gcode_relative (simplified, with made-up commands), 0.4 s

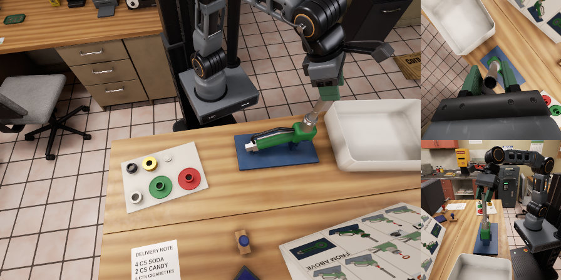R 499 151 319, 38 33 -87, 66 -75 0, 40. Base. Camera 730 -246 741, -46 15 -87, 39 92 -5

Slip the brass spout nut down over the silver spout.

G91 G1 X-1.1 Y-2.1 Z22.4
